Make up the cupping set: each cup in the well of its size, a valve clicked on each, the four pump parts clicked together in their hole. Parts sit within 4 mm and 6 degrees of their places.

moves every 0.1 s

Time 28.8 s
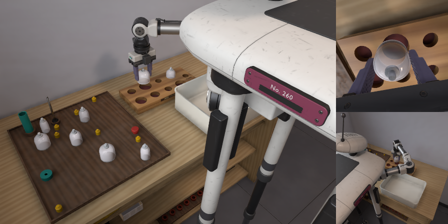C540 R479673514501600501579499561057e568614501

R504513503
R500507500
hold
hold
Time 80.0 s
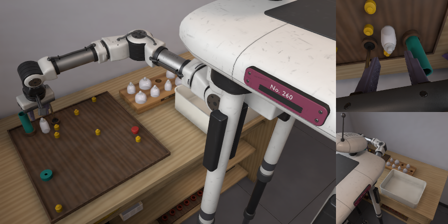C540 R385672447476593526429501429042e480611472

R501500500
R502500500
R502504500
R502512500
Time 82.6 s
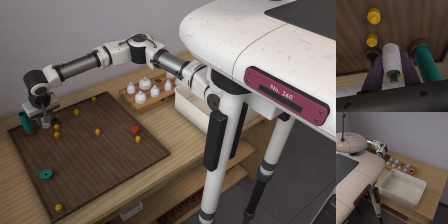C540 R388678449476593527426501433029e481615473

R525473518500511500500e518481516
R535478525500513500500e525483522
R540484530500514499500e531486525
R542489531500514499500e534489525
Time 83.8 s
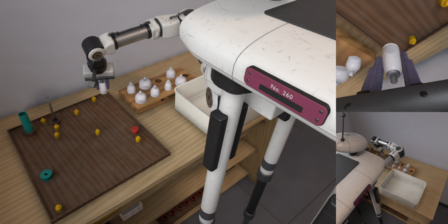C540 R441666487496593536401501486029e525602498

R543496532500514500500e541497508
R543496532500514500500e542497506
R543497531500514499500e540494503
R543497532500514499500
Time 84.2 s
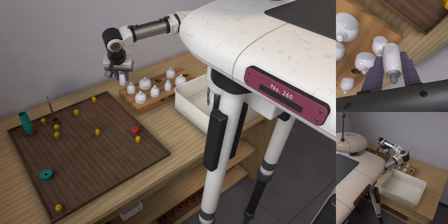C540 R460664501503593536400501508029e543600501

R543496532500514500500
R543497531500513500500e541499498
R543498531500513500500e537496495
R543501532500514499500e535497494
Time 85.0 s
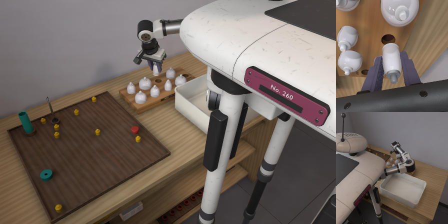C540 R494670525517594531411501546029e573603498

R509522507501506500500e502508501
R503516502500503500500
R500507500
hold
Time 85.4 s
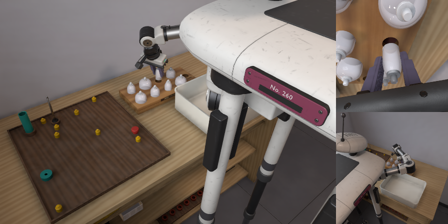C540 R495676527518593531413500549029e573606499

hold
R499504500
R499508499
R499509499
R499508500
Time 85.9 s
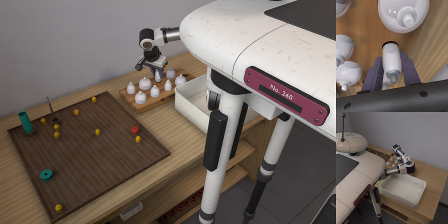C540 R495678526518593531413500549029e573607499

R500510500
R500511500
R500510500
R500506500
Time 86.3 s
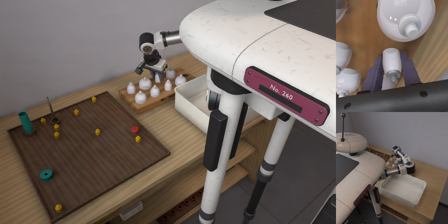C540 R495683526518593531413500549029e573610500

R500503500
hold
hold
R500501500500500499510
R500501500500500500509
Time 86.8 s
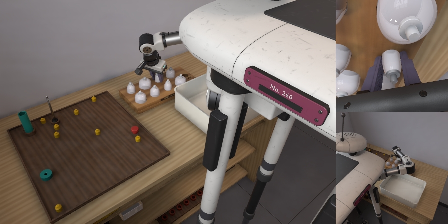C540 R495683526518593531413501549029e572610500

hold
R500501500500500500500
hold
hold
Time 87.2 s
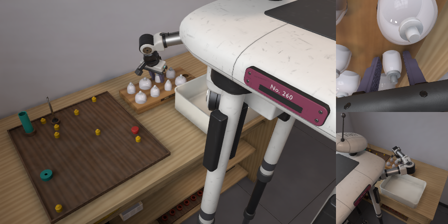C540 R495683526518593531413501549038e572610500

R500494500
R500484500
R500472499e502483497
R498462498e501478496
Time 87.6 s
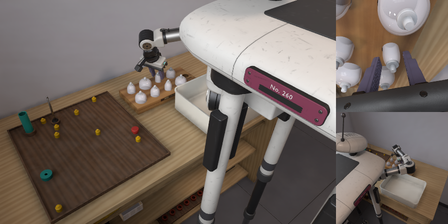C540 R495677526518593531413501549038e573606499

R489463490499499501500e494482498
R476475478497498501500e484489502
R465488468496497502500e473495505
R460498464496497502500e467502507
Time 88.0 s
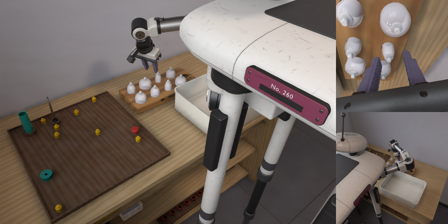C540 R486665518516595528412500547038e566601500

R459503462496497502493e464506507
R459505462496497502500e460505505
R459506462496497502500e461507504
R458506462496497502500e459508502
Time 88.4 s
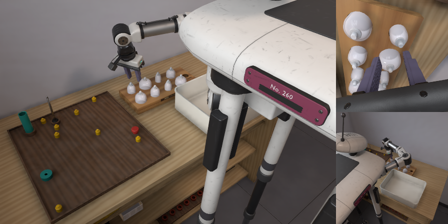C540 R468667501512596524410500543032e550603502

R458505462496497502500e457506499
R459505462496497502500
R459505461496496502500
R459506462496497502500e456508492
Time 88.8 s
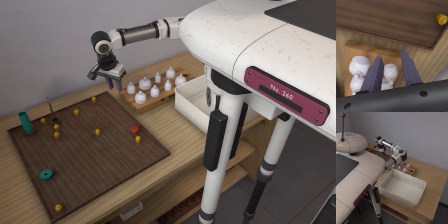C540 R449669485508598519408501538031e530607501

R459505462496497502500e458507490
R459505462496497502500e457508487
R458505462496497502500e459508485
R458505462496497502500e459507482
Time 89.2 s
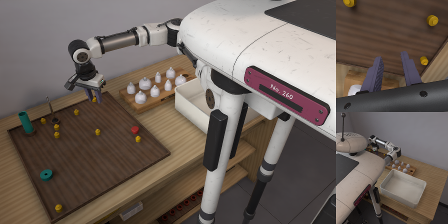C540 R431672468505599513406501534031e511610495

R459505462496496502500e460509480
R459505462496496502500e460509477
R459506462496497502500e462510475
R459508462496497502500e463509472
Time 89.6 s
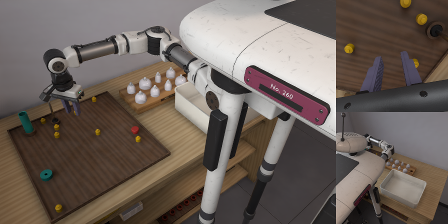C540 R413674451503600507404501529031e493614485

R463513466496497502500e468510473
R470518473496498502500
R480520483497498502500
R490518493
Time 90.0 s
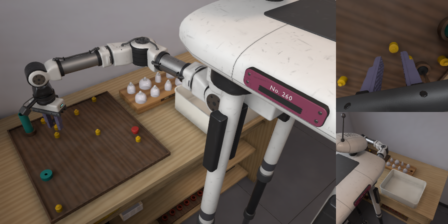C540 R400681439501600502403501526031e482619475

R497512498
hold
hold
R500500501
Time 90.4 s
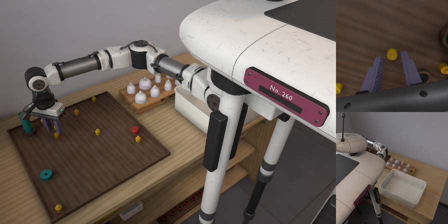C540 R399684439500600502403500525031e482621474

hold
hold
R500507501
R500514501
R500516500
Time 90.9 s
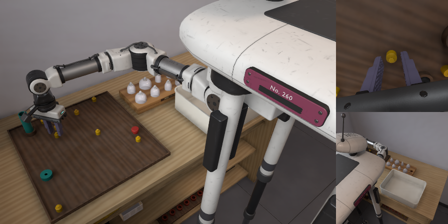C540 R399688439500600502403500525031e482623474

R500513500499500500500
R500508500
R500505500
R500503500
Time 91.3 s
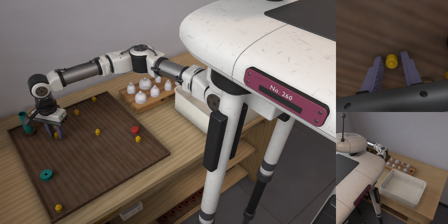C540 R399692439500600501403500525031e482626474

hold
R500501500500500500478
hold
hold
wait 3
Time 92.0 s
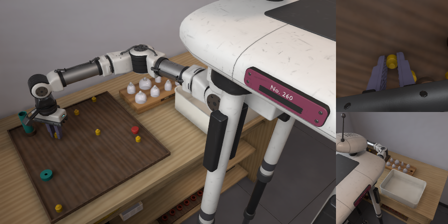C540 R399692439500600501403500525018e482626474

hold
hold
R501491501e500490501
R503480503
R509468508
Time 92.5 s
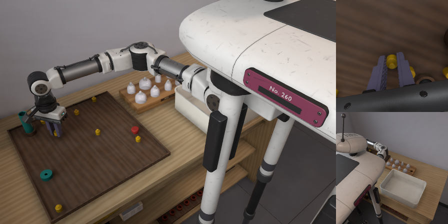C540 R400688439500600501403500525018e482622475

R517463514
R525464522
R531470528e530483525
R535476531e535485526
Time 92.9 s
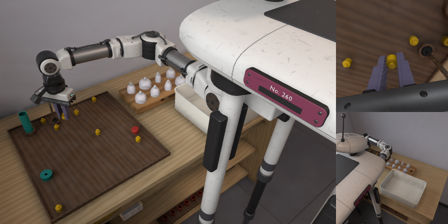C540 R410673448500600501403500525018e493615484

R537481532e538488525
R538486534e539493523
R539489535e543495522
R539492535e543495519
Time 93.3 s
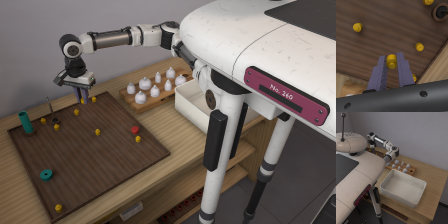C540 R426666463500600501403500525018e511611495

R539493535
R539494535500500499500
R539496535e543499511
R539497535e545500509
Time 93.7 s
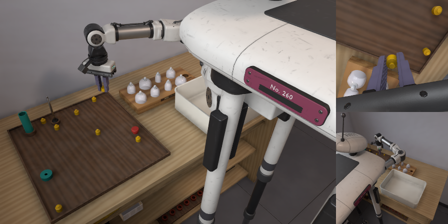C540 R444663478500600501403500525018e530611501

R539497535e544499506
R539498535e545501504
R539498535e542500501
R540498536e542500499
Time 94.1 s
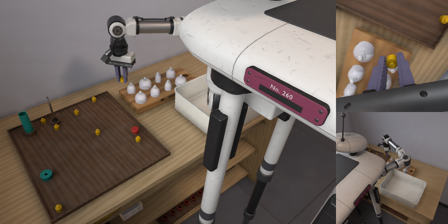C540 R461662493500600500403500525018e550611503

R540497536e542501497
R539497535e537503496
R539498535e537502494
R539498535e533501493
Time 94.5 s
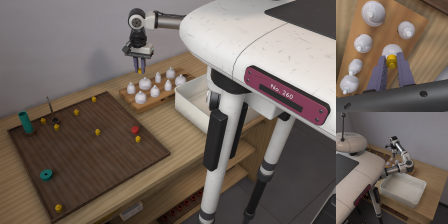C540 R478661509501600500403501525018e567612501

R539498535e531502492
R539497535e530502491
R540498535e526500491
R539500535e524502491
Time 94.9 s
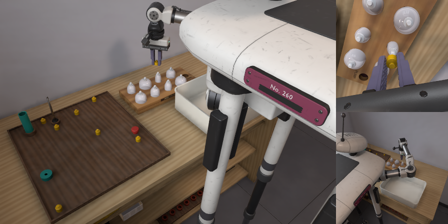C540 R495660524501600500403501525017e580613498

R537504533e520503492
R530512527e517506493
R521518520
R511518511
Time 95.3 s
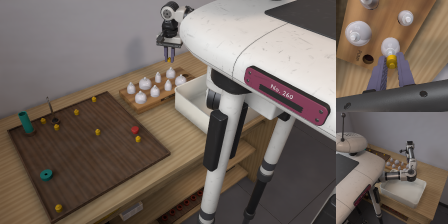C540 R509665536501600500403501525017e588616495

R504515503
R500508500
hold
hold
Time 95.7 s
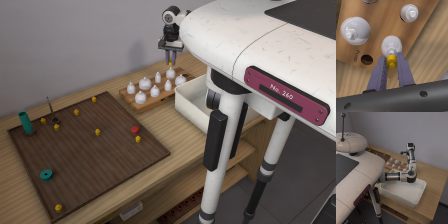C540 R509669537501600500403501525017e588618495

hold
R500504499
R500508498
R500510499
R501509500
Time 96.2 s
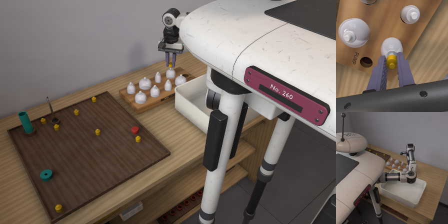C540 R509671536501600500403501525017e588620494

R501508500
R500507500
R500508500
R500510500
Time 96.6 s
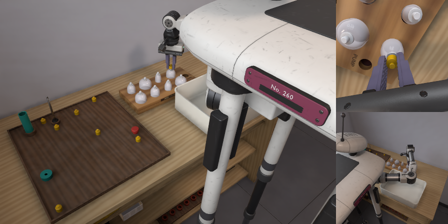C540 R510674536501600500403501525017e589621494

R500512500
R500513500
R500510500
Re501500501
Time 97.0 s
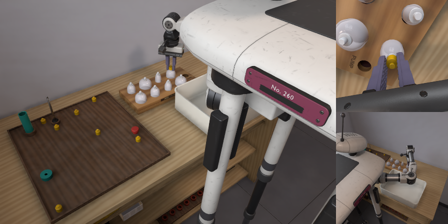C540 R510675536501600501403501525017e589622494

R500504500
R500500500
R500496500
R500493500
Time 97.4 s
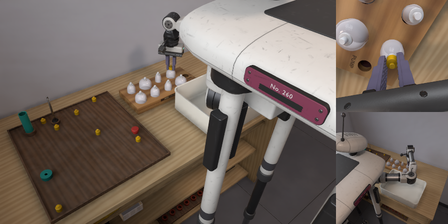C540 R510675536501600500403501525017e589621494

R500494500
hold
hold
R500503500
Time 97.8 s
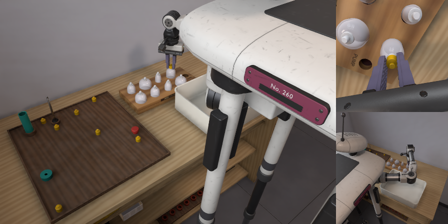C540 R510673536501600500403501525017e589620494

R500506500
R500506500
R500503500500500500510
hold
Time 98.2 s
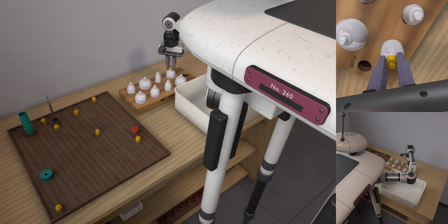C540 R510675536501600500403501525017e589621494

hold
hold
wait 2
R500499500
R500490500
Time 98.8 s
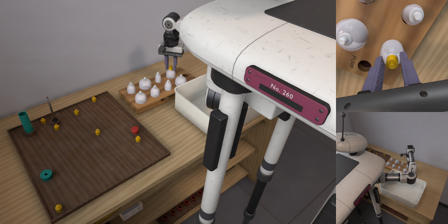C540 R510675536501600500403501525027e589621494

R499480498
R494474489500497500500e499485500
R489474477500495500500e498483500
R483482464500494500500e499490500
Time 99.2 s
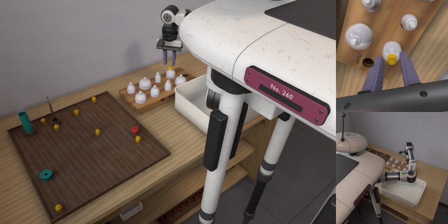C540 R507665531501600500402501522027e588616494

R478493455500493500504e496498502
R476500451500493500500e491499504
R476504450499493500500e489500505
R476504450499493500500e484502507
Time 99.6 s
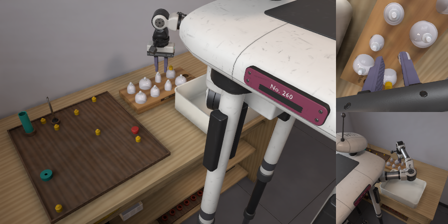C540 R497664511501600501401501511027e585615496

R476504450499493500500e481502508
R476505450499493500500e478499508
R476505450500492500500
R476504450500492500500
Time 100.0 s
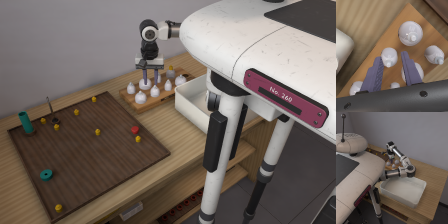C540 R487666489501600501400501500031e575615499

R476503451499493500500
R476504451499493500500e460497508
R476505450500493500500e457496507
R476504450500493500500e453498505
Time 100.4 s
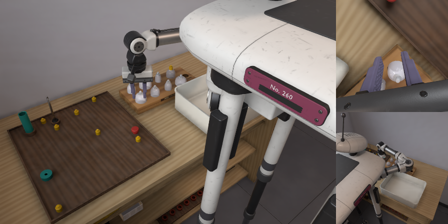C540 R476667467501600501401501489031e558614503

R475504451499493501500e450498501
R475504451499493501500
R476504450500493500500
R476504450500492500500
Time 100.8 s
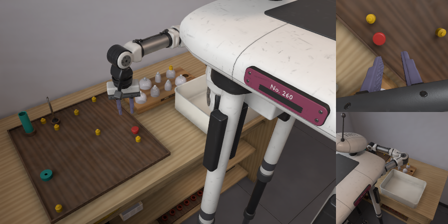C540 R465669446501600501402501479031e535613502

R476504451500492500500e444498487
R476503451499493500500e446497483
R476503450499493501500
R476504450500493501500
